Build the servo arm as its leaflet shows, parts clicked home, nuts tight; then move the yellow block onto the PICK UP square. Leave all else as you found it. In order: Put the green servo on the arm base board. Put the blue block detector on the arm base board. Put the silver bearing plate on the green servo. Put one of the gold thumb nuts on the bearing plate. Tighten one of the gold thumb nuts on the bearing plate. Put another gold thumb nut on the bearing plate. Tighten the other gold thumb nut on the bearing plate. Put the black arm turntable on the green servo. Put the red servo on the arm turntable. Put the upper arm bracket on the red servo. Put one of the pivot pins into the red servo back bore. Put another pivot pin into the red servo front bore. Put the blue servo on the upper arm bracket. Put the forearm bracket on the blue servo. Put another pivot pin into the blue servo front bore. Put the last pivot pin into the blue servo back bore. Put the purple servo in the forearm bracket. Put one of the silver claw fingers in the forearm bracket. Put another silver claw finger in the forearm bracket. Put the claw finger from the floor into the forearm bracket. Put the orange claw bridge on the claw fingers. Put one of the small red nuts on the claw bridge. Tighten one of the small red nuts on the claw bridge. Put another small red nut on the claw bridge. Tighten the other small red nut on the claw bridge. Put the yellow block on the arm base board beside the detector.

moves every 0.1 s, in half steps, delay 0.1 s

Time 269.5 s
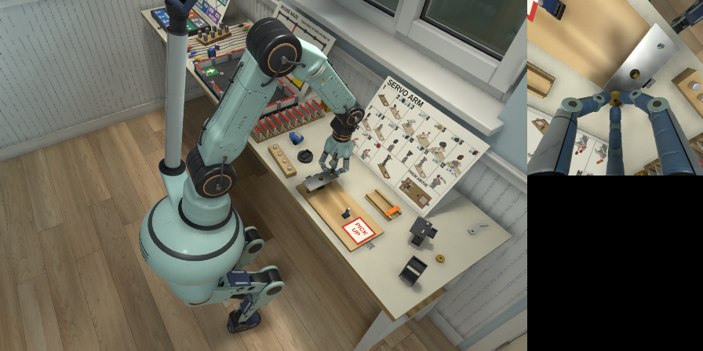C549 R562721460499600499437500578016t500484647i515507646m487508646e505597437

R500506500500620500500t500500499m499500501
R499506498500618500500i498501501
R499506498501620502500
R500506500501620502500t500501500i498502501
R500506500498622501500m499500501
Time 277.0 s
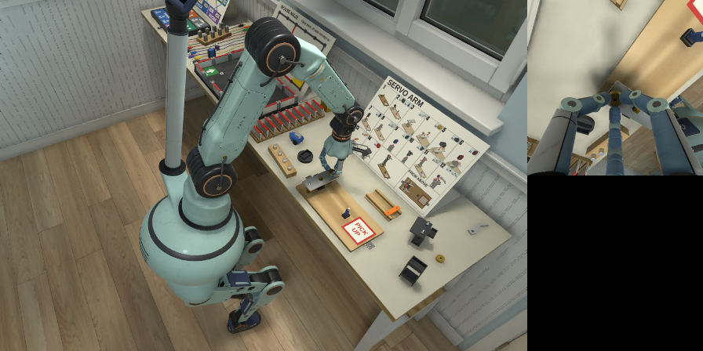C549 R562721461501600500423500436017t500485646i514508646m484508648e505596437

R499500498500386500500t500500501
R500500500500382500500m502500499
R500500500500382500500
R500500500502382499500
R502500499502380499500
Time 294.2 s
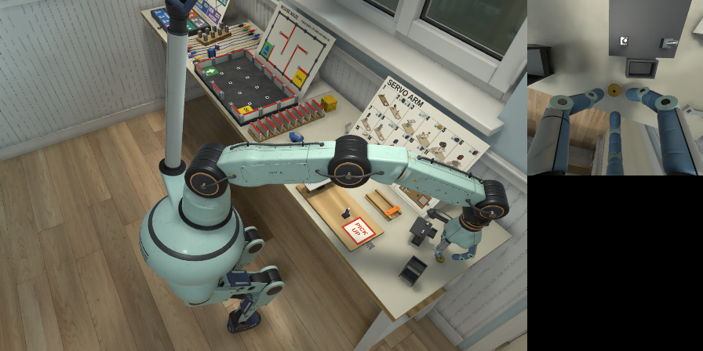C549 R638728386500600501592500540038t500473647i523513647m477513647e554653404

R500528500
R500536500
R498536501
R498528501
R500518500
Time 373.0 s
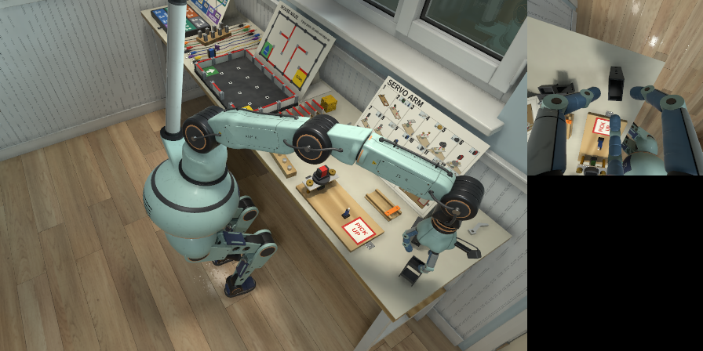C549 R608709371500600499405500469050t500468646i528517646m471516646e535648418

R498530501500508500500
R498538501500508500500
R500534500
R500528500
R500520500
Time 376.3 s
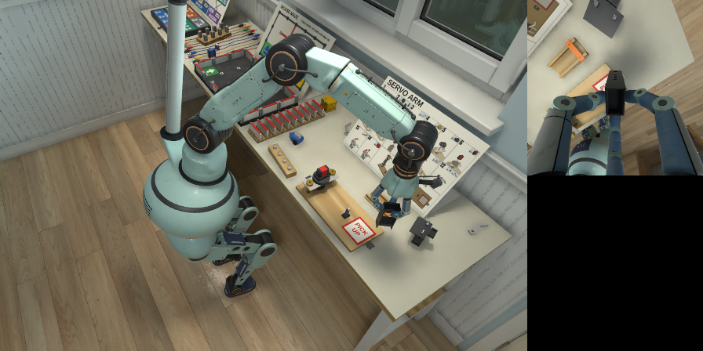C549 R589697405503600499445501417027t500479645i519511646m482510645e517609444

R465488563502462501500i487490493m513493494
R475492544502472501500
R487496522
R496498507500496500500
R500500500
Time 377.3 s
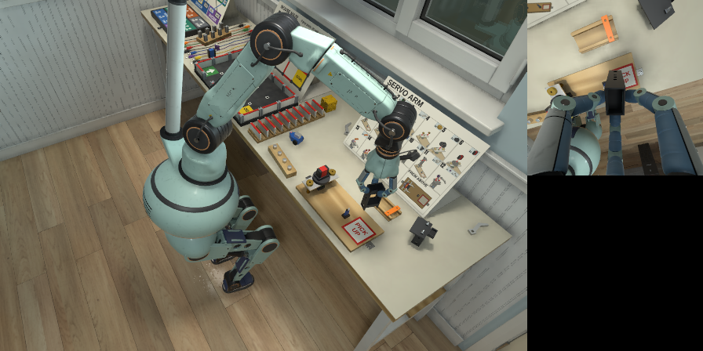C549 R581695417503600500469501405027t500478645i519511646m482511645e507600454

B490524499
B488529499
B486532500
B486533500
B487532499
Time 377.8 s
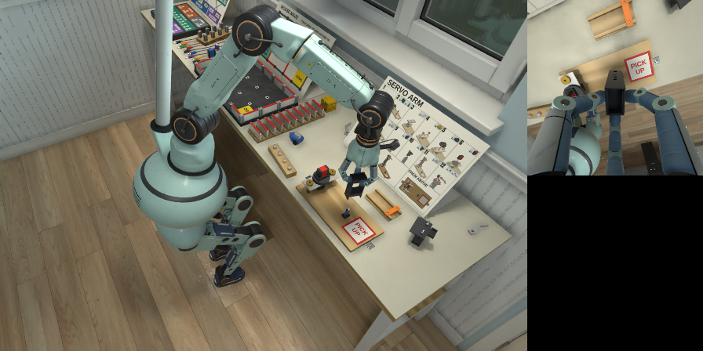C549 R569694428503600500469501405027t500478645i519511646m482510645e496600464

B488528499
B490523500
B493517500
B496510500
hold
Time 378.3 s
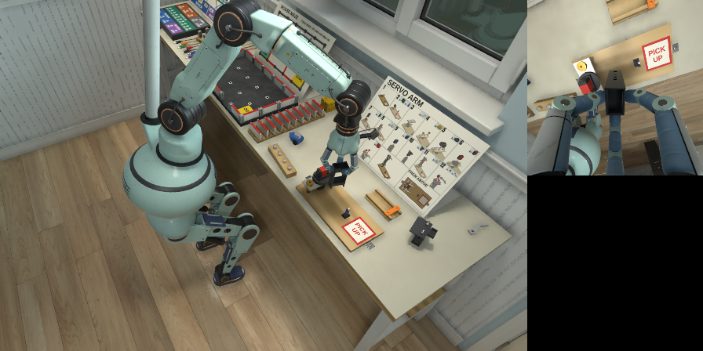C549 R558694438503600500469501405027t500478645i519511646m482510645e485600474

hold
R498482507500494500500 B500500500
R489466522500488500500
R475468544500474500500
R469482560499462498500
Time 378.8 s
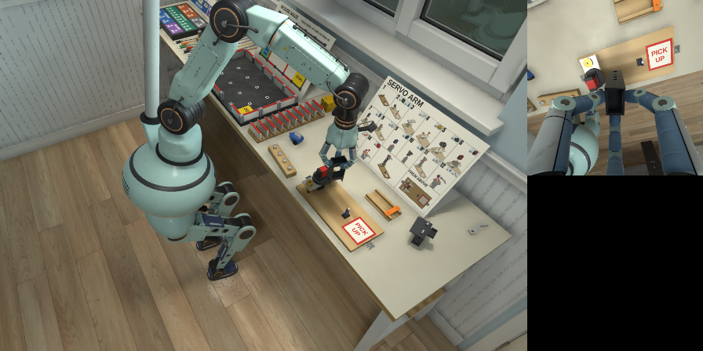C549 R557690441503600500475501403027t500478645i519511646m482510645e482599476

R470494558499462498500m511492495
R475500546500470500500
R488508524501482502500
R496516509
hold
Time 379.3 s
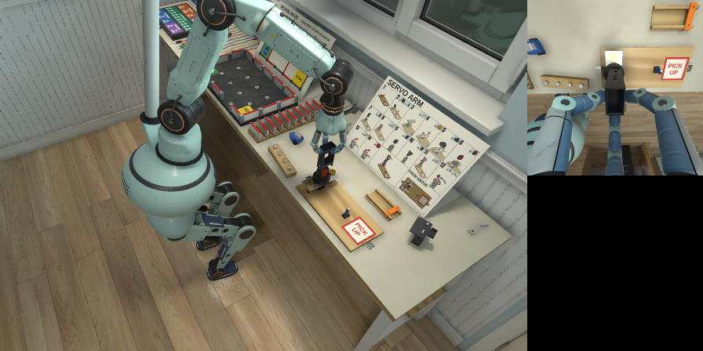C549 R551690453503600500502500400027t500478645i519511646m481510646e473594483

R500504500
hold
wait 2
R500502500501500502500
R500504500501500504500
hold
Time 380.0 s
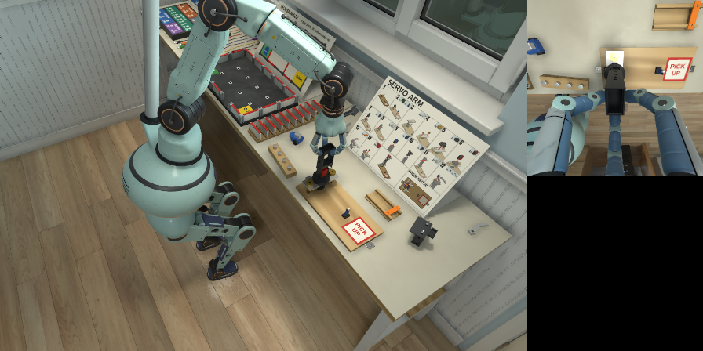C549 R550691453502600501501501400027t500478645i519511646m481510646e474595483

R500502500
R500506500
R500512500
R500518500
R500522500
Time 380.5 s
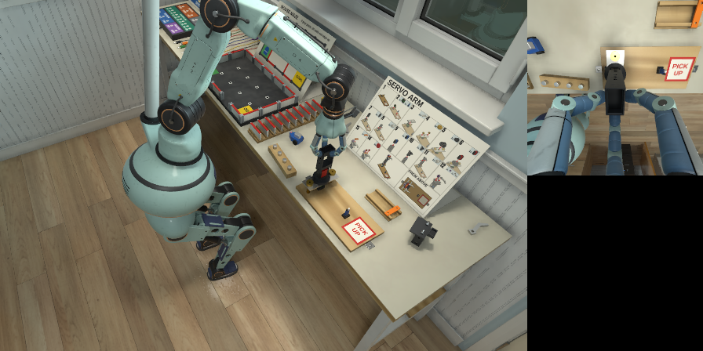C549 R550693453501600501501501400027t500478645i519511646m481510646e475595482

R500522500
R500518500
R500514500
R500510500
R500510500
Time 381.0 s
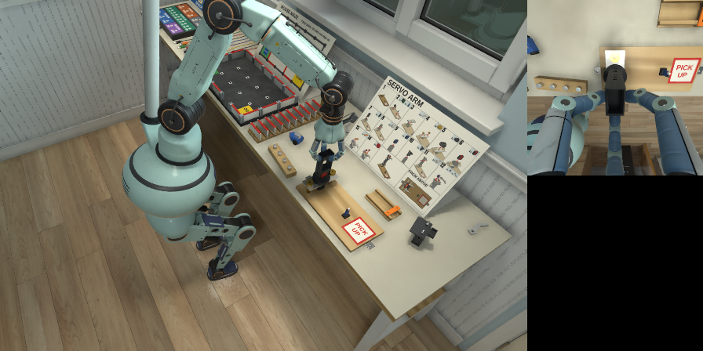C549 R550697453501600501501501400027t500478645i519511645m481510646e477596482

R500508500
R500502500
R500496500
R500496500498502501500
hold
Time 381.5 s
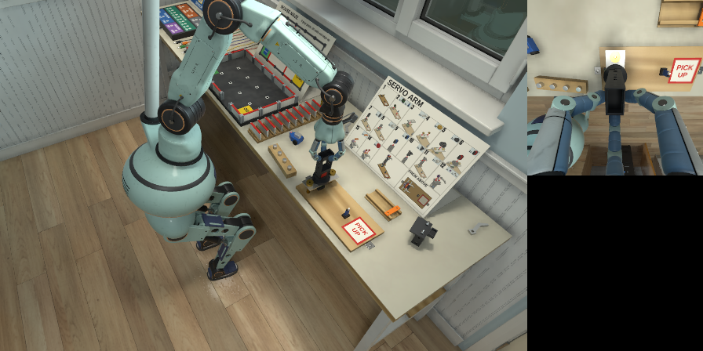C549 R550697453501600501502501400027t500478645i519511645m481510646e477596482

R500496500500500500500
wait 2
Rt500506497i494495497m506496497
Rt500501500i499500500m501500500
Rt500498500i502501500m498501500
R500498500t500496500i503502500m496502500
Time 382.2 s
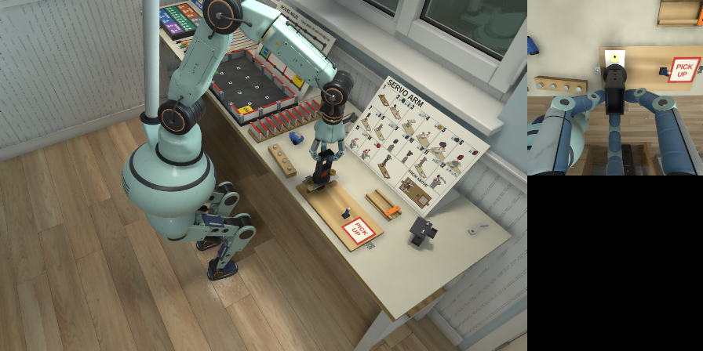C549 R550697453501600501501501400029t500477646i520511646m481510646e477596482

Rt500494500i506503500m493504500
Rt500493500i506503500m494504500
Rt500496501i504503501
hold
hold
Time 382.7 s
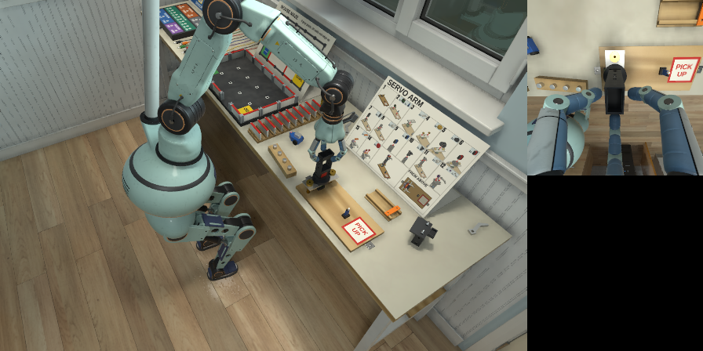C549 R550697453501600501501501400045t500470647i526515647m474515646e477596482

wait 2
R500482500
R500464500
R497456503498496501500
R491462506494492502500t500505500i495497500m504498501
R483478513488482501500
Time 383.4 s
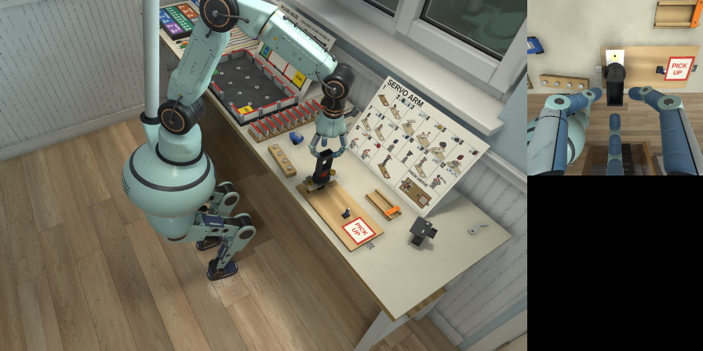C549 R550691453501600500502500400045t500470647i526515647m474515646e474595483

R475494521480470503500t500505500i495497500m504498500
R461504531471458508500t500504500i496497500m505497500
R452508538466448513500t500508497i490494496m510494496
R449508541463444518500t500502500i498499500m503499500
R449508541463446523500t500508497i490494495m510495495
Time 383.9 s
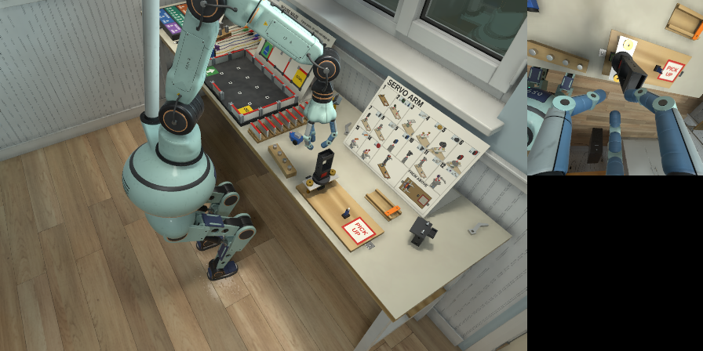C549 R542689459499598479535480408029t500477646i519511646m480511646e464591489

R451508540466448526500t500498502i503502502m497502502
R452512538468450527500t500498501i503502501
R460526529471460524500
R471544522479472520500
R481568515487484514500
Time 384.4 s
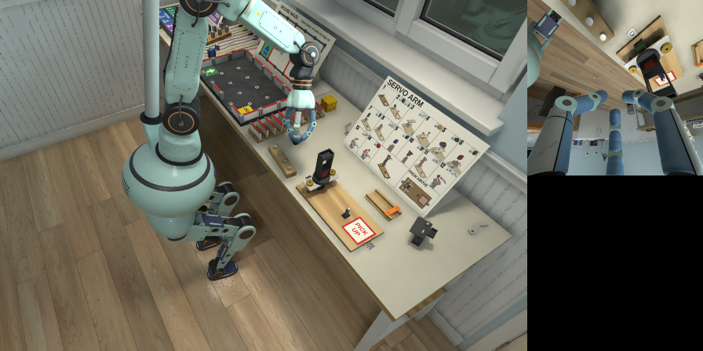C549 R530691468497587450574468441026t500479646i518510646m482511646e459590492

R492586508494492508500
R497592503
R498590501
R500572500
R500550500
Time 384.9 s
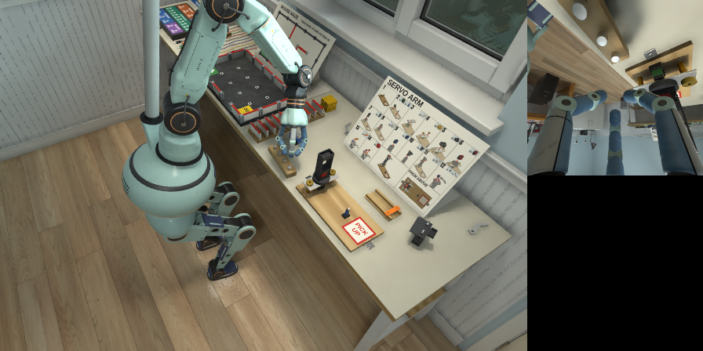C549 R526714471495581442583471453029t500478647i519511646m481511647e474596496

R500526500
hold
hold
hold
hold
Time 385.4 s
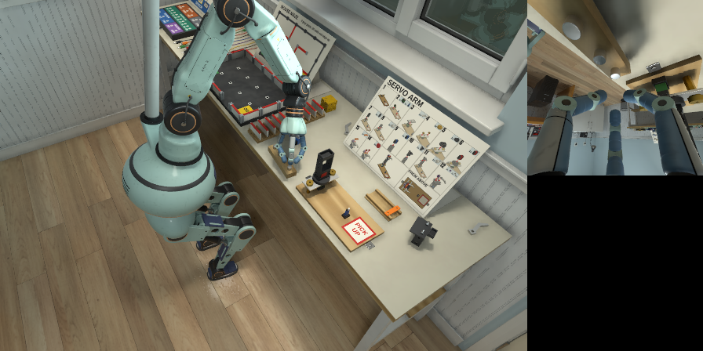C549 R526721471495581442583471453029t500478647i519511646m481511647e479598498

R501522504
R502544506
R502544506
R501532502
R500518500
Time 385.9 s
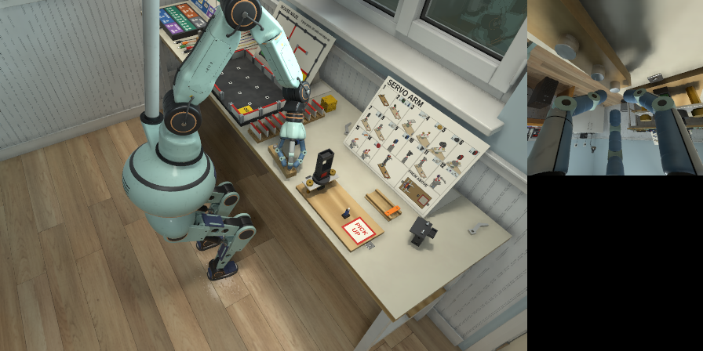C549 R526728472495581442583471452029t500478647i519511646m481511647e485602499

hold
hold
Rt500506500i495497500m505497500
Rt500510500i491495500
Rt500505500
Rt500505500i496497500m505497500
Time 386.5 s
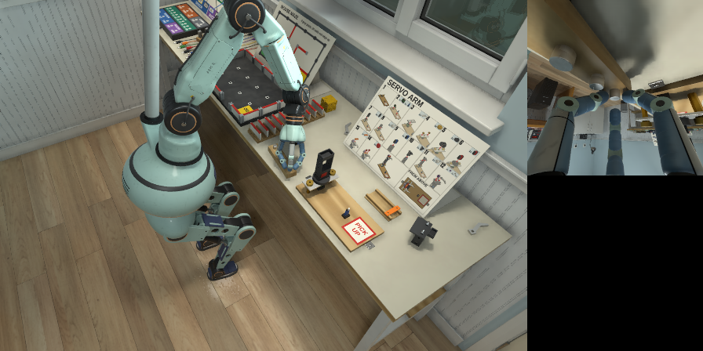C549 R526730472495582442583471452021t500483647i516509647m483510647e487603499

Rt500502499i499498499m502499499
Rt500506498i495496497m505497497
Rt500508496i491493494m508495495
hold
hold
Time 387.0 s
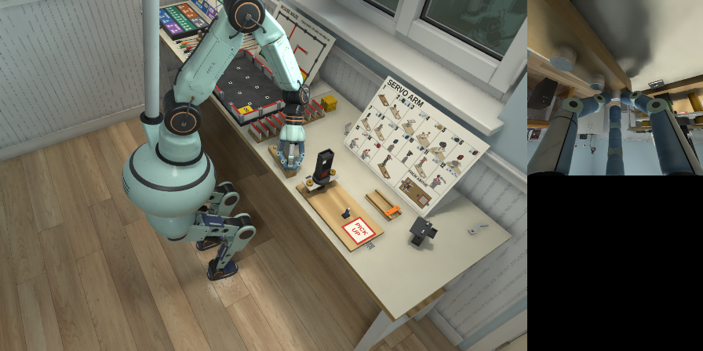C549 R526730472495582442583471452014t500485647i514509647m488507645e486603499

Ri493492496
hold
hold
hold
hold
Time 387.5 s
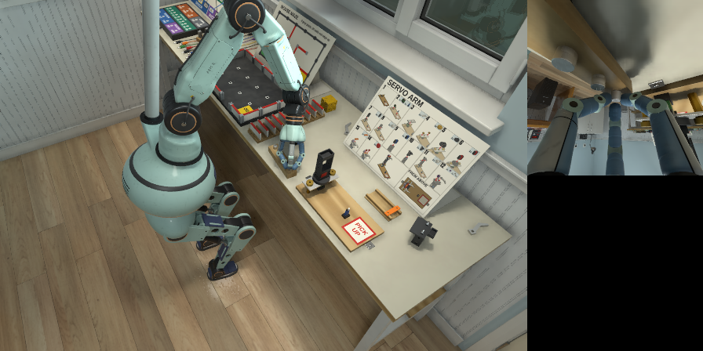C549 R526730472495582442583471452008t500486646i512510646m494503642e486603499

R500480500i494490496
R500460500
R498452501
R502450501499498502500
R512464507499490513500
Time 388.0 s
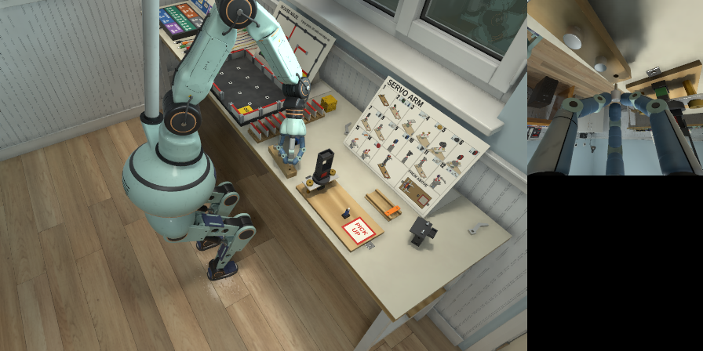C549 R526722472496582442583471453008t500486646i512509647m494503642e481599498

R526480514498482523500
R543492521496472538500
R555498529495462551500
R562500529497458559500
R566500528500458562500
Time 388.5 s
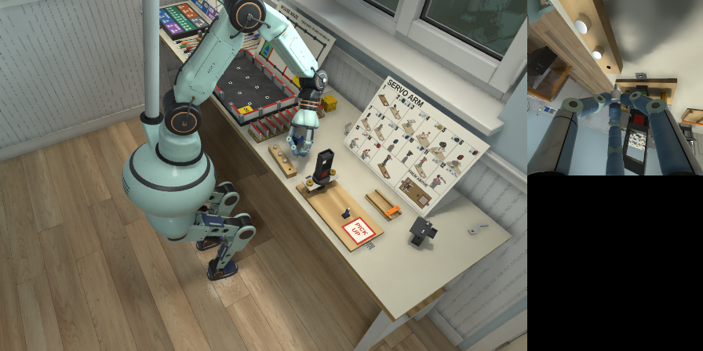C549 R534717476486577438596495473008t500486646i512509647m494503642e487604501

R565502520503458564500
R562502508505458565500
R558502493507460564500
R557502480508462566500
R553502467510464568500i495489495
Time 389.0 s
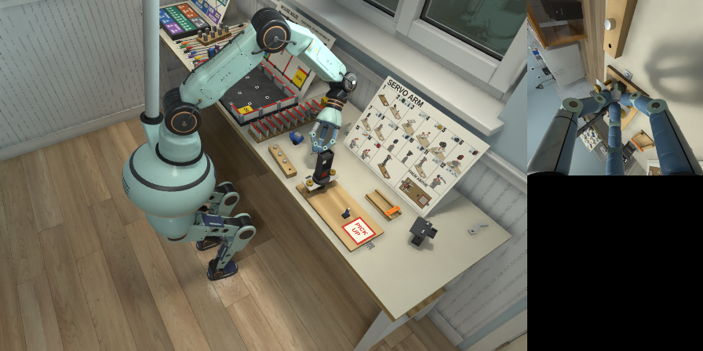C549 R552717479467564430581557514008t500486646i512509647m494503642e505621505

R551502457512466569500
R549500450514468567500
R547502446515472564500
R539502452513478555500
R527502462510482543500
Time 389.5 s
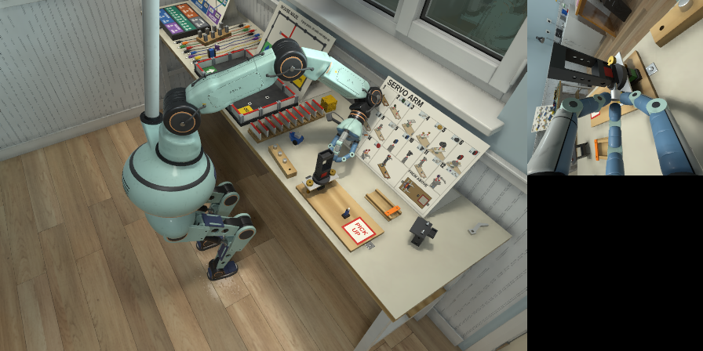C549 R566717467452547426526588540008t500485646i513508647m494503642e519642502

R510500477505488526500
R498500484501494510500
R491500490501498504500
R490500492500500500500
hold
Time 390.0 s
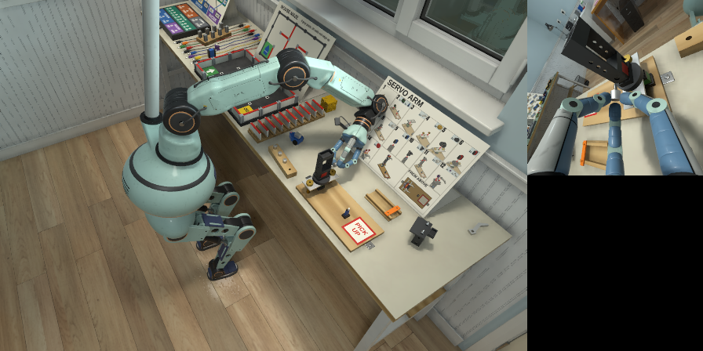C549 R567717462450542424507589544008t500485646i513508647m494503642e522649499

hold
hold
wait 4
R494502500501492496500
R487502499502486493500
R490500501503490495500
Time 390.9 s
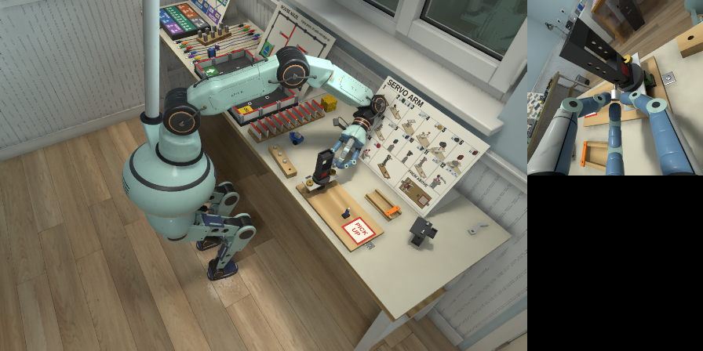C549 R566717461453543423508589544008t500485646i513508647m494503642e521646499

hold
R498500499
R493500496
hold
hold
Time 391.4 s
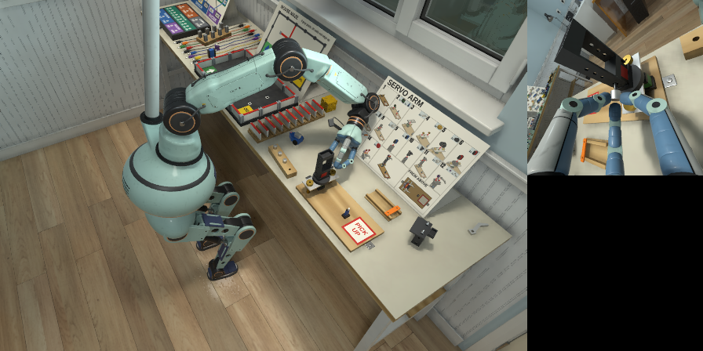C549 R564717461457544421508589546008t500485646i513508647m494503642e519641500

hold
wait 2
R497500497t499511495i490487493m504498498
R495500495t499513494i486485490m507496496
R495500497
R495500497t499513494
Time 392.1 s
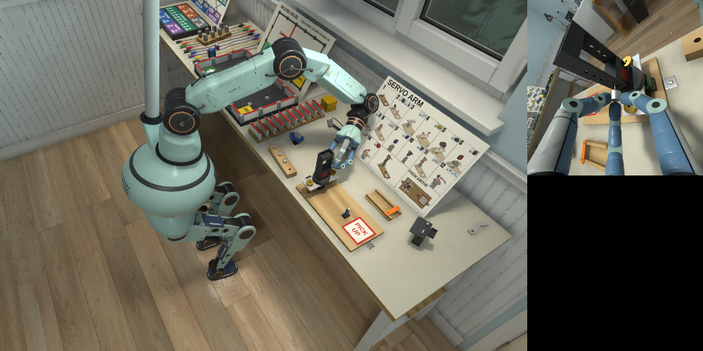C549 R563717460457545422508588546006t500486646i513509646m497502641e519640500

hold
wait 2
R498500499
hold
R495500497
R493500496
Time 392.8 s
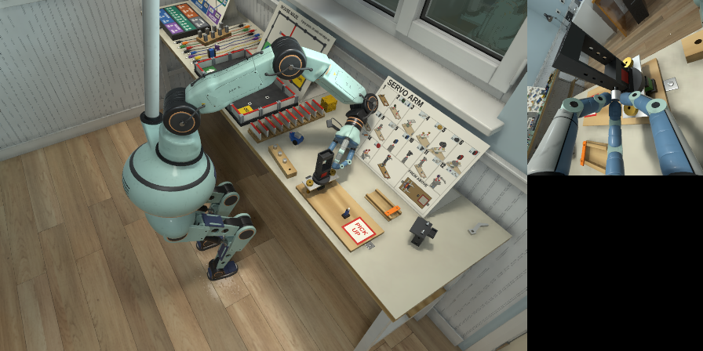C549 R563717460457545422508588546006t500486646i512509646m497502641e518640499

R490500494
R488500493i487484490
R488500493
R488500493
hold
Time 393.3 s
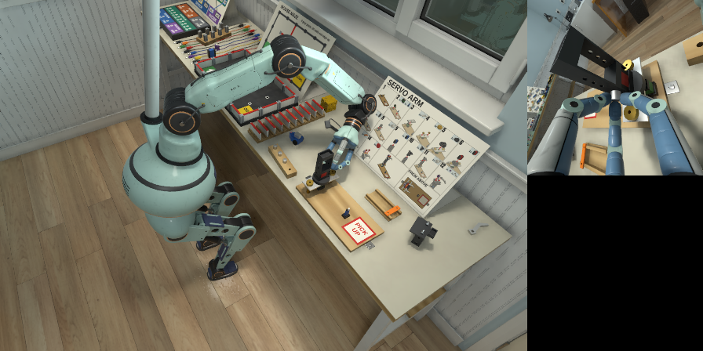C549 R561717459457545421508588546006t500486646i512509646m497502641e518638499

hold
Rt499513494i489483491m506497496
Rt499509496i490490494m504498497
R498502499t500503499i497495498m502499499
R500502500t500499500i501500500m499500500
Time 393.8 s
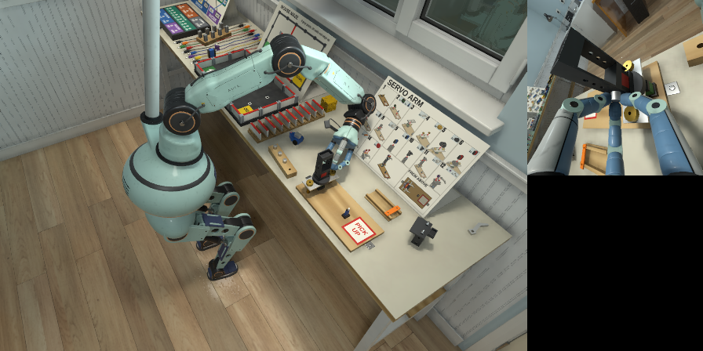C549 R561717459457545421508588546006t500487646i511510646m497502641e517638499

R500502500t500497500i503501500m497502500
Rt500495500i504502500m495503501
R502500499t500494500i506501500m490506503
R502500501t500493500m490506504
R502500501t500494501i503499500m491505504
